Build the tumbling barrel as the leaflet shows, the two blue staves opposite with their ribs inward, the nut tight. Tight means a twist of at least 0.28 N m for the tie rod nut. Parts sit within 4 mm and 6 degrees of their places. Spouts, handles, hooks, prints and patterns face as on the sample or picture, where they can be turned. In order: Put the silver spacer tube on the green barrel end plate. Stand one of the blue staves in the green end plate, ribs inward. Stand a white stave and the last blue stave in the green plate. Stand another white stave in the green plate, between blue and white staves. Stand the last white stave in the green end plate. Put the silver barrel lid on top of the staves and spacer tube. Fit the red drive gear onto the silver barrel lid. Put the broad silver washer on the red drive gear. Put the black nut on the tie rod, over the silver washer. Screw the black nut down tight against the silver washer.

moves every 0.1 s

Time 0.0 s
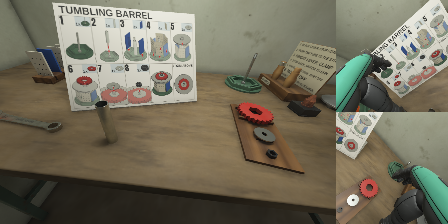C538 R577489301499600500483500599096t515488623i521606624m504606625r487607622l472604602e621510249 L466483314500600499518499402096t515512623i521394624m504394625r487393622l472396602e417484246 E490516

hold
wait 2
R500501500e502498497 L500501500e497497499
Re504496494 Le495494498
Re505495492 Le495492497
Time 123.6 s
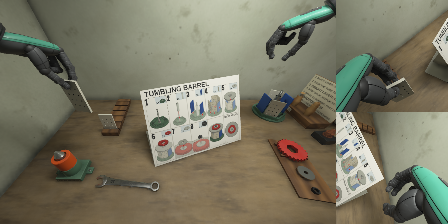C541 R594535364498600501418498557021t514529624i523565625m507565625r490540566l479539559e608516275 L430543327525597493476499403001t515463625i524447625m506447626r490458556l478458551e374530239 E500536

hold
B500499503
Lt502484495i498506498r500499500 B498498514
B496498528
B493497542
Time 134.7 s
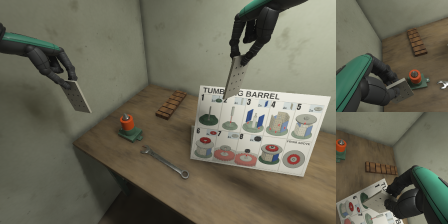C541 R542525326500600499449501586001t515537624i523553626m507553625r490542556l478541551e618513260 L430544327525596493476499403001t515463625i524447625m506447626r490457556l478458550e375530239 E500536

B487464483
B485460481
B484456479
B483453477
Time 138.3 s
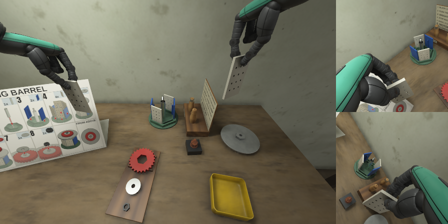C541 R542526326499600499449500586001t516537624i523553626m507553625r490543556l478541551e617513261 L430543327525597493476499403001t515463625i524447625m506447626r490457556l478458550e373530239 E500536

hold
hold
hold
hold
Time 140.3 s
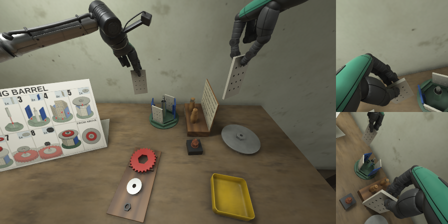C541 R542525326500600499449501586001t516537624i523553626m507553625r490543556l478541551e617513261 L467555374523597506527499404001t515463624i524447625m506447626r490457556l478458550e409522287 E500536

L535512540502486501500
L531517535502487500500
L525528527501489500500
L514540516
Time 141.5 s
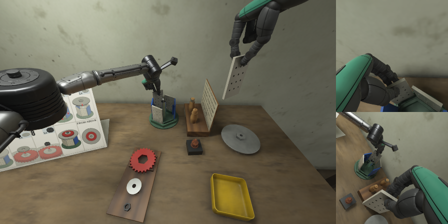C541 R542525326500600499449501586001t516537624i523553626m507553625r490543556l478541551e617513261 L484591393520597512548501412001t515463624i524447625m506447626r490457556l478458550e434535298 E500536

hold
hold
hold
L501500499
L502501497501500500500
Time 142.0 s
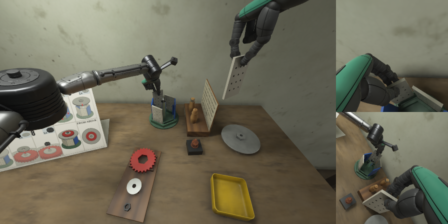C541 R542525326500600499449501586001t516537624i523553626m507553625r490543556l478541551e617513261 L484591393520597512548501412001t515463624i524447625m506447626r490457556l478458550e434535298 E500536

L503502496502500500500
L502502496502500499500
L502503497
L501504498
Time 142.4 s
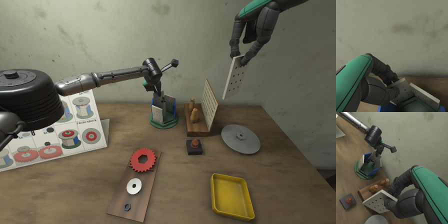C541 R542525326500600499449501586001t516537624i523553626m507553625r490543556l478541551e617513261 L485592392520597514548503412001t515463624i524447625m506447626r490457556l478458550e432536297 E500536

L500505499
L500505500
L500505500
L500505499
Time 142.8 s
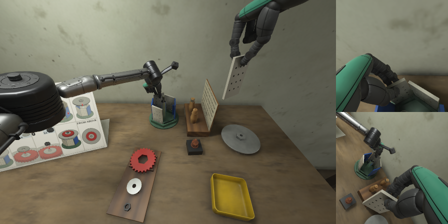C541 R542525326500600499449501586001t516537624i523553626m507553625r490543556l478541551e617513261 L485595391520597514548503412001t515463624i524447625m506447626r490457556l478458550e432537297 E500536

L500505499
L500504500
L500504500
L500505500
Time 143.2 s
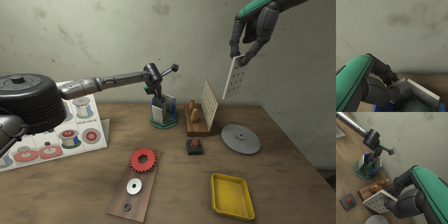C541 R542525326500600499449501586001t516537624i523553626m507553625r490543556l478541551e617513261 L485597391520597514548503412001t515463624i524447625m506447626r490457556l478458550e432538297 E500536

L500504500
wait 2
Lt501492497i499504498m500504498
Lt499500500i500501500m500501500
Lt500501500i500499500m500499500
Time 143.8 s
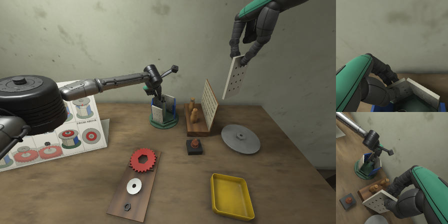C541 R542525326500600499449501586001t516537624i523553626m507553625r490543556l478541551e617513261 L485598391520597514548503412003t515465625i524446625m506447626r490457556l478458550e433539297 E500536

Lt500501500i500498500m500498500
Lt500501500i500497500m500497500
Lt500502500i500497500m500497500
Lt500506500i500493500m500492500r500500503l500501503
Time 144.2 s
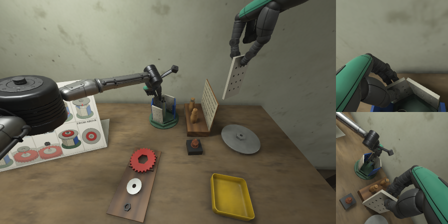C541 R542525326500600499449501586001t516537624i523553626m507553625r490543556l478541551e617513261 L485598391520597514548503412007t515466625i524444625m506444626r490457556l478458550e433539297 E500536

Lt500504500r500501504
Lt500502500r500502507l501502506
Li500498500l500501503
R495504504 L500492499r500500503l501502503
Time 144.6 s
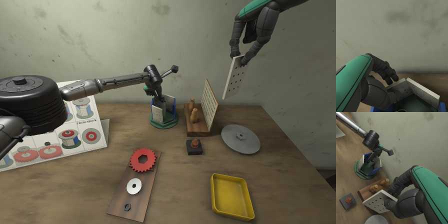C541 R542525326500600499449501586001t516537624i523553626m507553625r490543556l478541551e617513261 L485598391520597514548503412018t515470625i524438625m506437626r490459563l478460556e433539297 E500536

R487511512 L500480499r500500502l501501503
R478518521501500500500 L499467500r500500502e496484499
R470524527502500501500 L499458501e497478498
R466528530502500501500 L499453500r500500502l500500501
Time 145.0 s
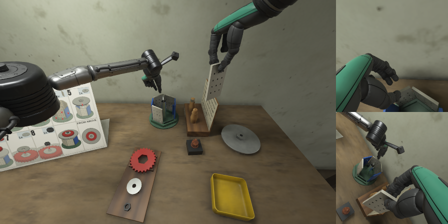C541 R531534336499600500449499586001t516537624i523553626m507553625r490543556l478541551e613512268 L485583391521597514548503412018t515470625i524437625m506437626r490459565l479461559e431532297 E500536

R466529532502500501500 L500451499
R466530532502500501500 L500450499
R465529532503501501500e473501527 L500451500
R465529532e472501525 L500451500
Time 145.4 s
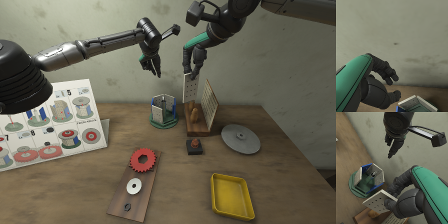C541 R516547349498600502450497586001t516537624i524553626m507553625r490543556l478541551e602513280 L485561391521597514548503412018t515470625i524437625m506437626r490459566l479461559e432524296 E500536

R465529532502500501500 L500451500
R467532530502500502500 L500451499e510479496
R472538527 L501453499e513477495
R480544520502500501500 L500459500e514481496
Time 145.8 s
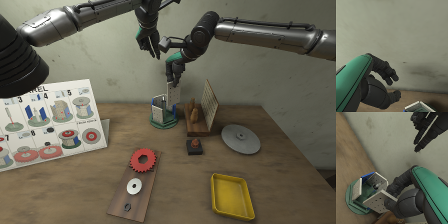C541 R502563362497600504449495586001t516537624i524553626m507553625r490543556l478541551e589517290 L485540391521597514548502412018t515470625i524437625m506437626r490459566l479461559e437515295 E500536

R490551511 L501468500
R496552505 L501478499
R499550501e499518504 L500490499
R499540501
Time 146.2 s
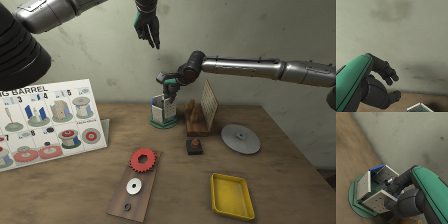C541 R500582364497600504449494586001t516537624i524553626m507553625r490543556l478541551e585525294 L485533391521597514548502412018t515470625i524437625m506437626r490459566l479461559e440511294 E500536

R499528501
R500515501
R500506500
Rt501512496
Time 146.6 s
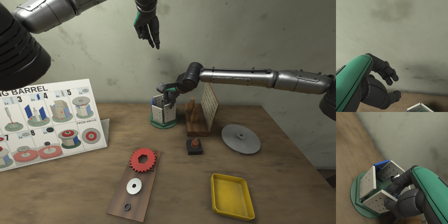C541 R500591364496600505449494586001t516537624i524553626m507553625r490543556l478541551e585529294 L485533391521597514548503412018t515470625i524437625m506437626r490459566l479461559e441511294 E500536

hold
L500500500
R500500500
R499501502500501500500
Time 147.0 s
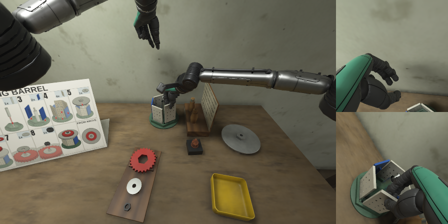C541 R500591364496600505450494586001t515537624i523553626m507553625r490543556l478541551e585529294 L485533391521597514548502412018t515470625i524437625m506437626r490459566l479461559e441511294 E500536

R498502503
R497502502500500501500
R498503502
R499504501
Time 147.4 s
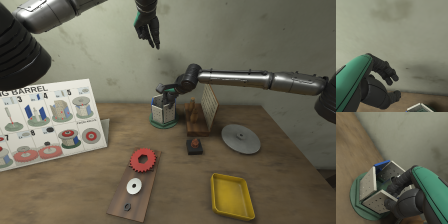C541 R499592365496600505450494586001t515537624i523553626m507553625r490543556l478541551e584530295 L485533391521597514548503412018t515470625i524437625m506437626r490459566l479461559e441511294 E500536

R500504500
R500504499
R500505499
R500506500
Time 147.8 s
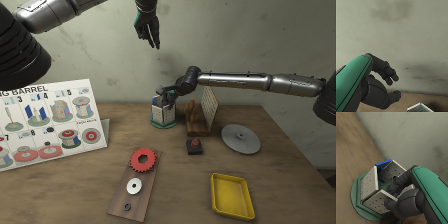C541 R499594365495600505450493586001t516537624i524553626m507553625r490543556l478541551e584531295 L485533391521597514548503412018t515470625i524437625m506437626r490459566l479461559e441511294 E500536

R500500500500500500500
hold
hold
R501500500
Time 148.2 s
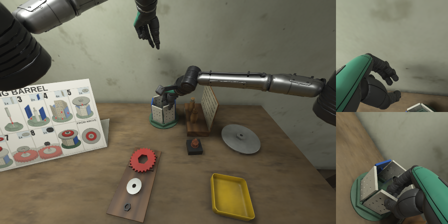C541 R499593365495600505450493586001t516537624i524553626m507553625r490543556l478541551e583531295 L485533391521597514548502412018t515470625i524437625m506437626r490459566l479461559e441511294 E500536

hold
hold
R500499500
R500495500499500500500
R500491500
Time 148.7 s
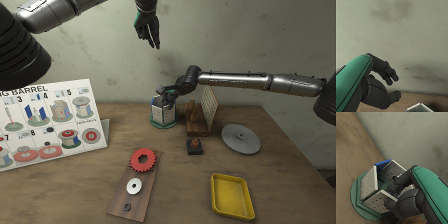C541 R499593365495600504450494586001t516537624i524553626m507553625r490543556l478541551e584531295 L485533391521597514548503412018t515470625i524437625m506437626r490459566l479461559e441511294 E500536

hold
R500497499
hold
hold
